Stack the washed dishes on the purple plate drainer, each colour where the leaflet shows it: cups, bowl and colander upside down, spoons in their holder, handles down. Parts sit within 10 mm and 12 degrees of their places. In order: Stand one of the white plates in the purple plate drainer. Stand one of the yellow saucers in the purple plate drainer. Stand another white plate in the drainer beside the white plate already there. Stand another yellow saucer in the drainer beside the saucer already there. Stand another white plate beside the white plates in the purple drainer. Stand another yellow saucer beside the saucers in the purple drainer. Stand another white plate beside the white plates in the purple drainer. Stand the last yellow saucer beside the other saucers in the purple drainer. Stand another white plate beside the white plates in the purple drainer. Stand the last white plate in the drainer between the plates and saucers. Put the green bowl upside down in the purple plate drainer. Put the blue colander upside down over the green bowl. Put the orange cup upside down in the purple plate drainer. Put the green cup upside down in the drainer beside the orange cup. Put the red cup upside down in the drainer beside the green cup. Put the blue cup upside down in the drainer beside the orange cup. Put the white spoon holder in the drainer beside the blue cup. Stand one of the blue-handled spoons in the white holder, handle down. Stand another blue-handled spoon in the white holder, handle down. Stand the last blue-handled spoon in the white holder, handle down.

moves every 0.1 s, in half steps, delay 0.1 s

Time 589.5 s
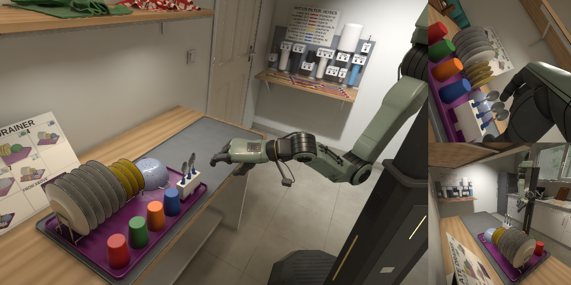C531 R524631425459584537410457497044t519513646i520598647m508552589r486548579e642636443

R556464505457510499500t500501500
R534478503474506499500t500499500
R514490501488504498500t500499500
hold
hold
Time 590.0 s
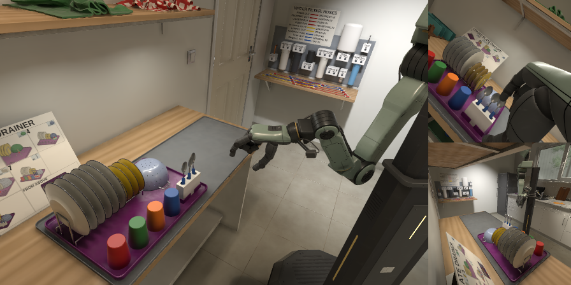C531 R537622425460591508411459519046t520512648i520601649m508552589r486548579e647639447

hold
R490506500508500500500t500501498i500498496
R474516499516500499500t500505492i500494490
R454530497529502498500t501509485i501492485
R438540494540500496500t502510483i502491486
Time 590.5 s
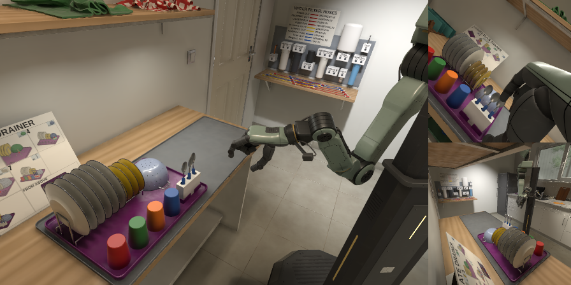C531 R535624425461591514411459517042t520514645i520597644m508552589r486548579e646638446

R430544492548498495500t502509489i502491492
R428546492552498496500t502509495i502490497
R431544490552496494500t500510499i501490499
R433542490550492494500i501495500
R436540491546490493500t500504500i501495500
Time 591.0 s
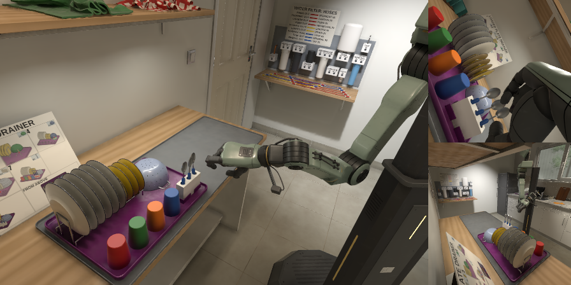C531 R516635425466578553408461497019t522529629i523581631m508552589r486548579e635632438

R440540492545490491500t500504500
R443538490545490491500t501496499i500498499
R447536489543488490500t500497500i499499500
R449536490541486488500t501500500i500499500
R455534499535486489500t500504500
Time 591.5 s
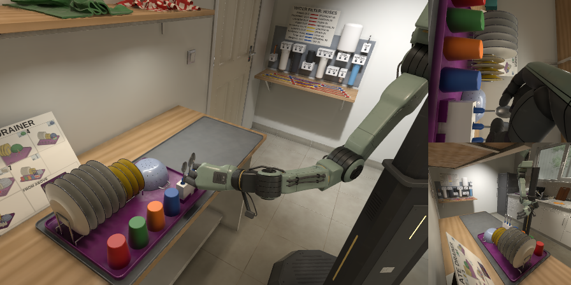C531 R499645424466551579406477475014t522531628i523577630m508552589r486548579e623623431

R461532510528488491500t500505500
R469530522518492493500t500501499i500498499
R477526534507494497500t500499500i499500500
R485520536t500499500i500499500
R489516534t500502499i500498499m500500499r500500499
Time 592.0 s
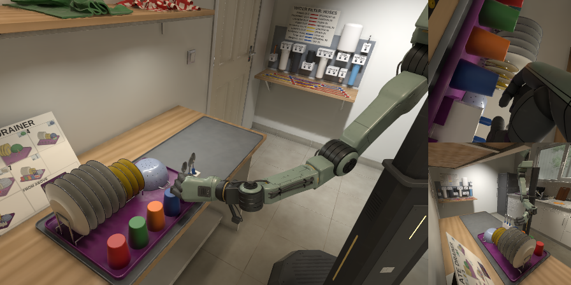C531 R489653428463535586407491463010t522535628i524576630m508552589r486548579e614616429

R488510528t500505498i501495498m500500496r501500496
R491508523t500501500i500501500m500500501r501500500
R493504517t500500501r500500502
R493504515
R495502513
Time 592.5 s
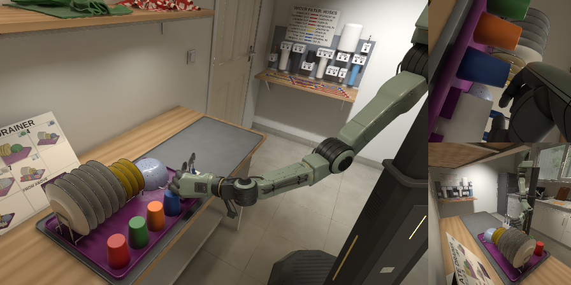C531 R486656435462535586408491463008t522537628i524575630m508552589r487548579e613617433

R498502510
hold
hold
Rt500501500i500499500
Rt500504500i500496500
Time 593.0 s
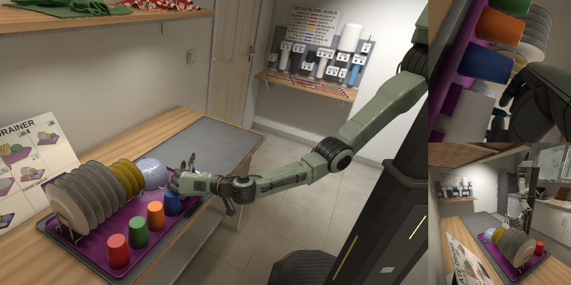C531 R485656437462535585408491463009t522537629i524576630m508552590r486548580e613617434

Rt500505500
Rt500503500i501495500
Ri501495500
Rt500502500
Ri500495500
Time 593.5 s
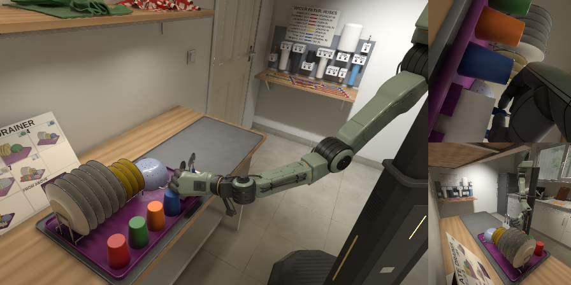C531 R485656437462535585408491463002t522541629i524571630m508552590r486548580e613617434

Rt500503500i500495500
Rt500500499i500499499
Rt500502498i500498498m500500498r500500498
Rt500504497i501497497m500499496r500500496
R500500500500496498500t500504498
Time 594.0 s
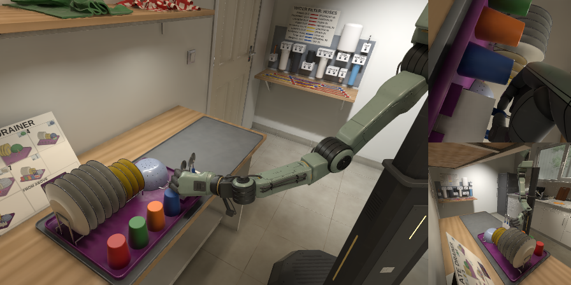C531 R485656437462535585408491463000t522542628i524568630m508552590r486548580e613617434

R500500500500492498500i501496498m500500496r500500496
R502500502500486500500t500504499m500500496r500500497
R502502500500480500500m500500496r500500497
R502500500500482500500m500500496r500501497
R502498502500486500500
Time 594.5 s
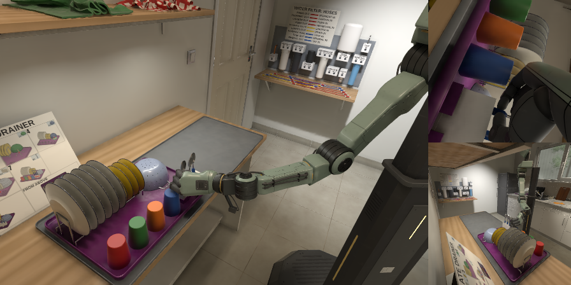C531 R485656437453536581412492453000t522542628i525568630m508552583r486549574e617622437

Rm500500496r500501497
R500498500500498502500
R500500498m500501497r500501497
hold
hold
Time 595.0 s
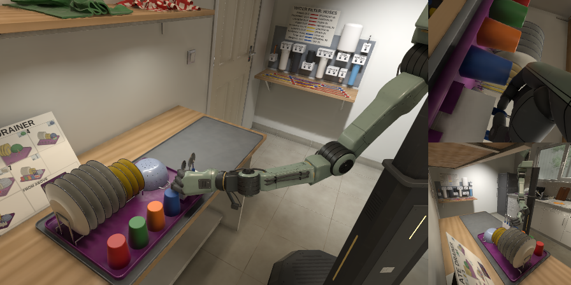C531 R485656437448535578415491448000t522542628i525568630m508552578r486550570e620624440

Rt500501499i500498499
Rt500499500i500501500m500499501r500499501
hold
Rt500499500
Rt500499500i500501500
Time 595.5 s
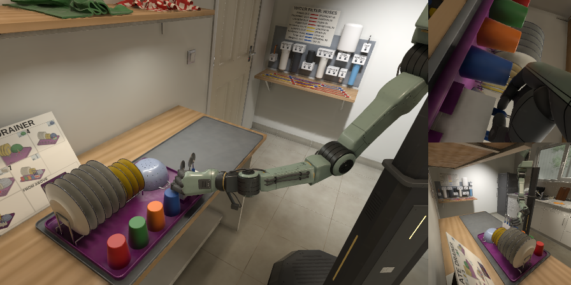C531 R485656437448535578415491448000t522541628i525569631m508552578r486550569e620624440

Rt500497500i500503500
Rt500495500i499507500m500500502r500500502
Rt500496500m500500507r500499506
Rm500500507r500499507
Rm500500508r500499507
R502498498m500501505
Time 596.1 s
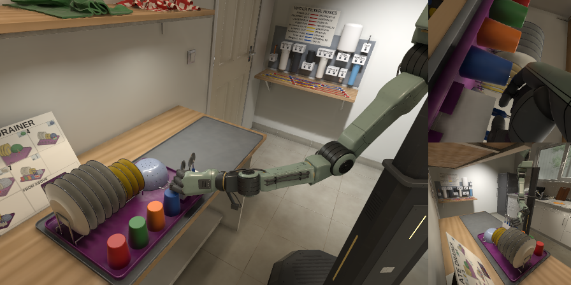C531 R485656437448535578415491448008t522537628i524576631m508552585r486548576e620624440

R505498495m500501504r500500503
R509498487
R512496482
R516490473
R521486466
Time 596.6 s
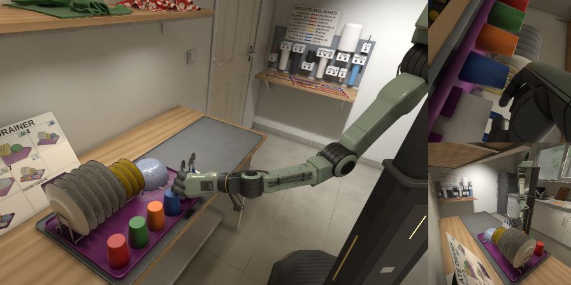C531 R487655433448535578415491448009t522536628i524576631m508552589r486548579e621625439

R524480462
R524478462
R520482469
R514488480
R506492489
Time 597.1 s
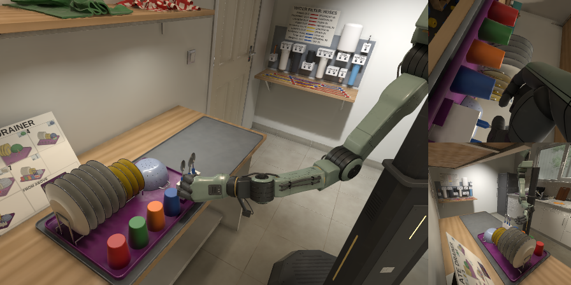C531 R493651424448535578415491448009t522536628i524576631m508552589r486548579e625626435

R503498496
hold
hold
R510490502491502502500t500499500i499501500
R524480505479508504500t500495501i499505500
R541468508464514507500t500492501i499508500
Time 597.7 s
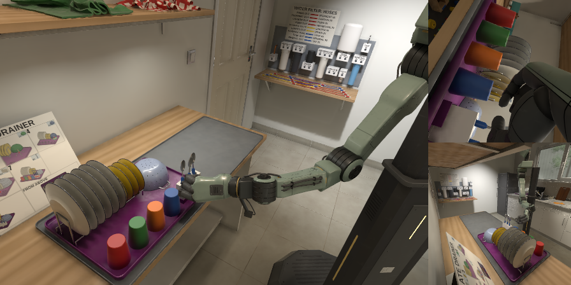C531 R494649423449537577415489449009t522536628i524577631m508552589r486548579e626627435

R557456512451518510500t500491500i499510499
R567450514443520509500t499489502i498510502
R571450512442520507500t496489508i497511508
R573448511440520504500t496488513i497510513
R578448510438520504500t499490515i499506514
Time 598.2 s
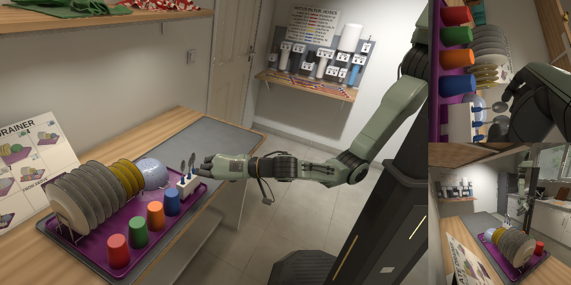C531 R511639425455567560411463474031t521522632i521591634m508553589r486548579e637634440

R580446510436518501500t501494510
R580446510437516499500i500503505
R574450507443512499500t500499502
R556462505460508498500
R536476503476506497500t500499500
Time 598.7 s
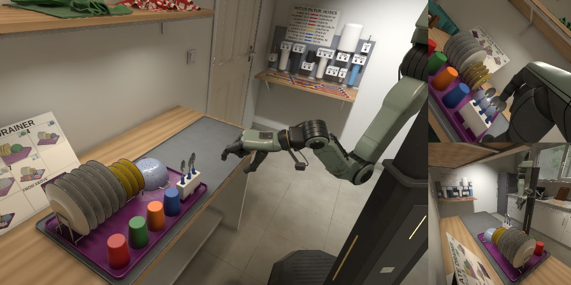C531 R532625425459589518411457512045t520512647i519600649m508553589r486548579e646638446

R515490499488504498500
hold
hold
hold
hold
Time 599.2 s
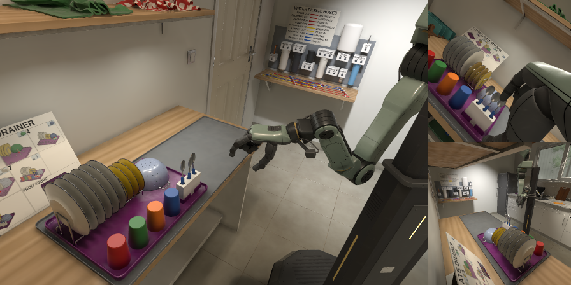C531 R537622425460591509411459519046t520511647i519601649m508553589r486548579e647639447

hold
hold
hold
hold
hold
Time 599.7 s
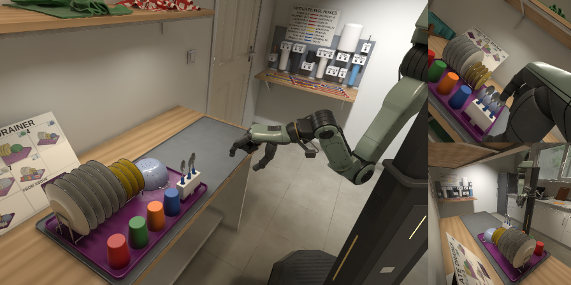C531 R537622425460591509411459519046t520511647i519601649m508553589r486548579e647639447

hold
hold
hold
hold
hold
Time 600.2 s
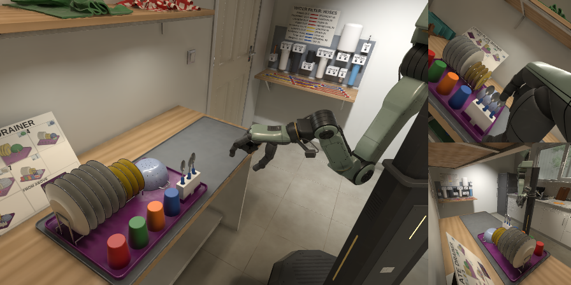C531 R537622425460591509411459519046t520511647i519601649m508553589r486548579e647639447

done
